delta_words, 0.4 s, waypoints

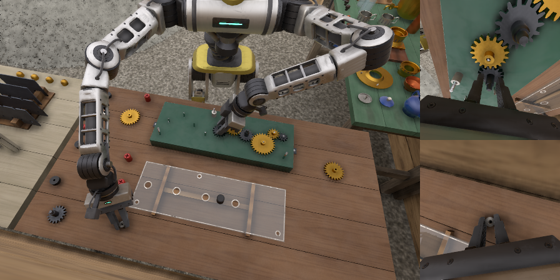R -241 695 127, 15 86 -49, -95 0 -30, 16. L 54 654 442, -42 91 4, -9 0 -100, 26. Base. Camera 1559, 2 86 51, 100 -2 0

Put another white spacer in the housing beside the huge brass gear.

R right 23 up 28 away 9 close 16 L right 15 up 33 near 5 tipaway 0 B499500500
